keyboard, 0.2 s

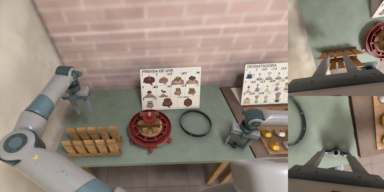R 495 897 458, 0 100 0, 93 0 -37, 88. L -363 679 564, 0 100 0, 100 0 2, 54. Base. Camera 925, -3 71 70, 100 5 0

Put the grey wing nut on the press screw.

R> a30 r25 w7 q1 x10
